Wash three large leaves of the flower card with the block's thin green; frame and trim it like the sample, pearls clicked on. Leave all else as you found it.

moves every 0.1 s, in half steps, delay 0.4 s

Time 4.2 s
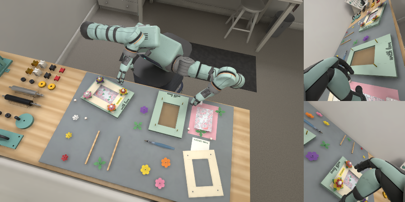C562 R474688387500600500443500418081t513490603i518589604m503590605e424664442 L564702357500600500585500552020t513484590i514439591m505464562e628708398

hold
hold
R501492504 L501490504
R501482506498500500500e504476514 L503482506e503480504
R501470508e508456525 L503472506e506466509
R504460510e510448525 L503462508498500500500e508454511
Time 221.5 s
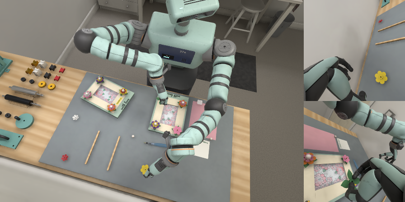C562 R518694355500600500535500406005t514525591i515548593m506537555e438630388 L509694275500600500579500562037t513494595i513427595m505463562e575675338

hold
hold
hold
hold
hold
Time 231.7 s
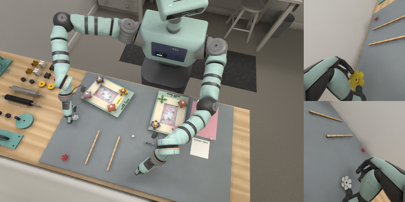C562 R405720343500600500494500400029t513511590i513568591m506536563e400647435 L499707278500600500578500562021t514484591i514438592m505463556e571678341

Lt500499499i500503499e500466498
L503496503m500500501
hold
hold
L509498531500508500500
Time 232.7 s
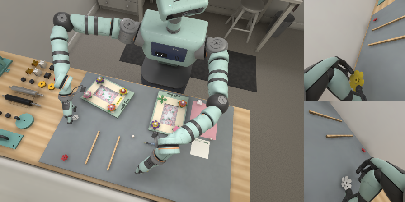C562 R405720343500600500494500400029t513511590i513568591m506536563e401647435 L500707282500600500581500559021t514484591i514438592m505463556e582668338

L534498632502538499500i501504499
L534498632502538499500t500497499m500500499
L532498631504538499500
L532496631504538501500
L534496632502538500500
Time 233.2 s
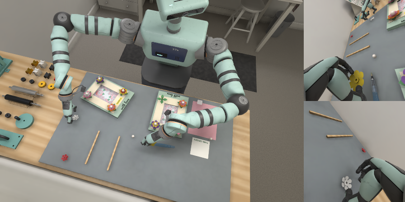C562 R405720343500600500494500400029t513511590i513568591m506536563e400647435 L507707314500600499595501531021t514484590i514438592m505463556e603668339

L532498631502538499500
L531502625502536499500
L528510612502532499500
L520522577502524500500
L510530542502512500500
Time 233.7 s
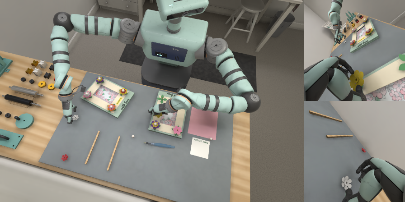C562 R405720343500600500494500400029t513511590i513568591m506536563e400647435 L516707350500600499600500496021t514484591i514438592m505463556e613668342

L504520517
L502504507500502500500
hold
hold
L502498500
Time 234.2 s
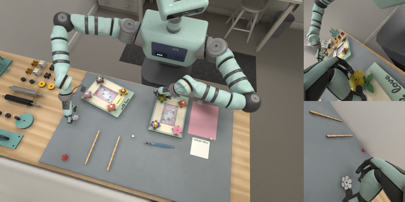C562 R405720343500600500494500400029t513511590i513568591m506536563e400647434 L521713371500600500597500476021t514484591i514438592m505463556e613672343

hold
R504504501t500505500i500495500 L502500500
R506518501 L502502500
R505522503i500495500 L502506500
R503518503t501503500i501495500 L502508500
R503508503i501495500 L502506500
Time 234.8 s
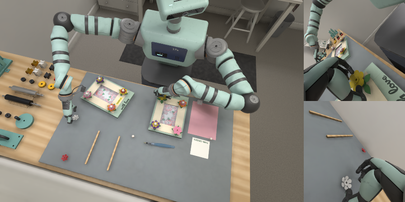C562 R405720343500600500494500400029t513511590i513568591m506536563e400647434 L521713371500600500597500475021t514484591i514438592m505463556e613672343

R501502502i500495500 L501506502
Rt500502500i500495500 L501506502
Rt500502500i501495500 Lt499499500i500504499
Rt500504500i500495500 Lm500500501
Rt500504500i500495500
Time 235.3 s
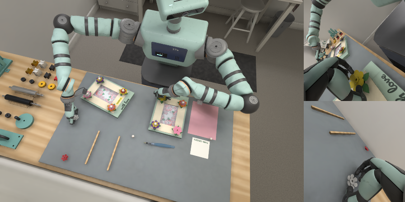C562 R405725343500600500494500400018t514517591i514560591m506536563e400648433 L521715371500600500597500475021t514484590i514438592m505463556e613674343

Rt500500499i500499500
Rt500502499i500497498m500500498 L502498500
Rm500500497
Rt501504499i501496498
Rt500503499m500500497
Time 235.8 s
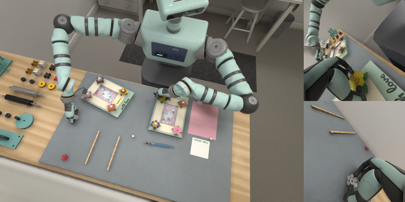C562 R405725343500600500494500400013t514520591i514555592m506536563e400648433 L521716371500600500597500475021t514484591i514439592m505463556e613674343

Rm500500497
hold
Rm500500497
L502498500
L502498499
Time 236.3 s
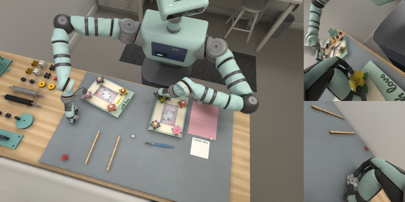C562 R405725343500600500494500400013t514521591i515555592m506536559e400648433 L521716371500600500597500475021t514484591i514439592m505463556e613674343

hold
hold
hold
L502504500
L502510500
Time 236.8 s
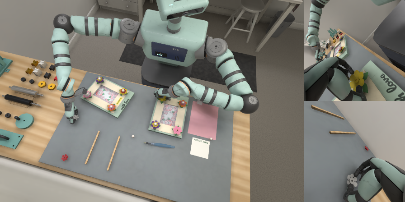C562 R405725343500600500494500400013t514521591i515555592m506536555e400648433 L521716371500600500597500475021t514484591i514439592m505463556e613674343

L501510502
L501504502
L501500502
hold
hold
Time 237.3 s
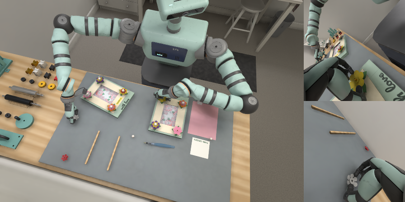C562 R405725343500600500494500400013t514521591i515555592m506536555e400648433 L521718370500600500597500475021t513484591i514439592m505463556e613676343

R504482501 L502500500i500502500
R506464501 Lt501500500i500501500
R519442498 Lt500501500i500499500
R540426495 L502496500t500502500i500498500
R577434490502502500500e507478487 L504472499t499503500i499497500
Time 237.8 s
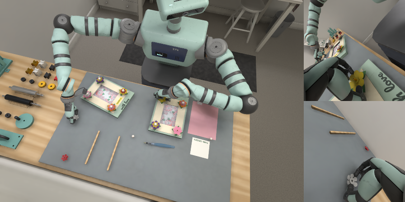C562 R405724343500600500494500400013t514521591i515555592m506536555e400648433 L521719370500600500597500475021t513484591i514438592m505463556e613676343

R609452485502506499500e510478466 L512448495500498500500t499504500i499495500m500500501
R626470483500506498500e516480444 L541446467500490500500i500495500m500500503
R629486484500506500500 L573458438500484500500m500500504
R631494485 L593476424500480500500m500500504
R633496485500504500500 L598490419500476500500m500500503
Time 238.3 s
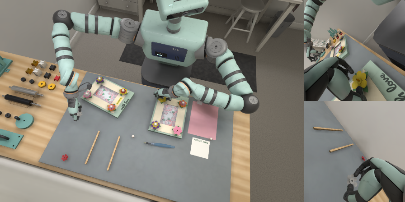C562 R421708341500600501492501400013t514521591i515555592m506536555e402643432 L522713370500600500597500476026t513487591i513435592m505463557e615671343

R632496483498506500500 L599496415500476500500
R627498484499506498500 L599498415500476500500
R627498484500506498500 L599498415500476498500
R627498484 L598498417499476498500
R626498483500504500500 L597502416499476498500
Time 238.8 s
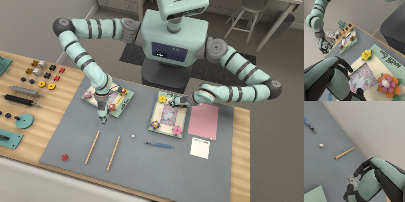C562 R457707336499600500486500401013t514521591i515555592m506536555e410640410 L546707349499600500600501495029t513489591i513432592m505463562e640662360

R627498486500506500500 L594508418499478498500
R627496486499506498500 L586526426498480500500
R627496486499504498500 L572544439500482500500
R627496484498504500500 L544550463500488498500
R625500485500504500500 L517546488
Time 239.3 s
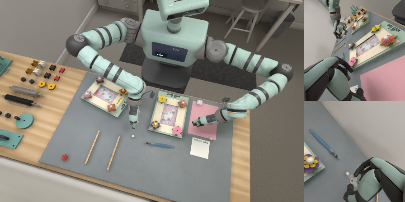C562 R493707331499600501481501402012t514521591i515555592m506536555e434638384 L573708325500600500598500517029t513489591i513432592m505463562e651656374

R617504485500504498500 L502526499
R606510487499504498500
R570520492
R532528497
R508520500498500500500
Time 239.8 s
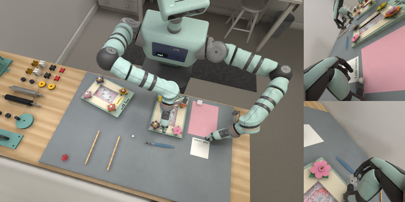C562 R528708326500600502476501403012t514521591i515555592m506536555e466639372 L584720315500600501596500526029t513489591i513432592m505463562e652660374

hold
hold
hold
hold
hold
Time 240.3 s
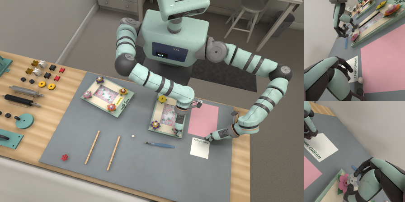C562 R539713325500600501475500403012t514521591i515555592m506536555e477644370 L584720315500600501597500526029t513489591i513432592m505463562e651660374

R497498503 L497496503
R495498503 L495496503
hold
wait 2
R500500502
R502502500
